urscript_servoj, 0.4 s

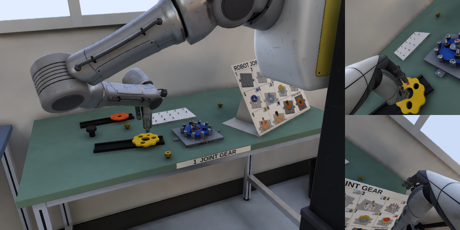R joints 46 88 -37 114 -108 66 -138, 559 -358 354, 0 0 -100, 100 0 0, 104, tips 9 -10 133, 25 112 135, 7 113 135, -11 113 131. L joints 17 68 -55 120 19 -46 57, 519 317 72, 0 -1 -100, -97 26 0, 16, tips 16 -34 134, 25 -67 136, 7 -67 135, -11 -43 71. Torso joints 881. Base. Camera -458 552 514, 88 -30 -37, -35 -94 -5
servoj([0.8087, 1.5437, -0.6439, 1.9943, -1.8788, 1.1524, -2.4006]) # right
rq_move(0) # right
set_thumb([0.009, -0.010, 0.133]) # right
set_index([0.025, 0.112, 0.135]) # right
set_middle([0.007, 0.113, 0.135]) # right
set_ring([-0.011, 0.113, 0.131]) # right
servoj([0.2909, 1.1803, -0.9516, 2.1011, 0.3353, -0.8091, 1.0027]) # left
rq_move(215) # left
set_thumb([0.016, -0.034, 0.134]) # left
set_index([0.025, -0.067, 0.136]) # left
set_middle([0.007, -0.067, 0.135]) # left
set_ring([-0.011, -0.043, 0.071]) # left
set_torso([0.881])
set_base([0.000, 0.000, 0.0000])

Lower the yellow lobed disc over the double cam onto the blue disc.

servoj([0.2609, 1.1533, -0.9374, 2.0682, 0.2926, -0.8220, 1.0347]) # left
rq_move(216) # left
set_thumb([0.016, -0.035, 0.134]) # left
set_ring([-0.011, -0.043, 0.072]) # left
set_base([0.000, 0.000, -0.0002])
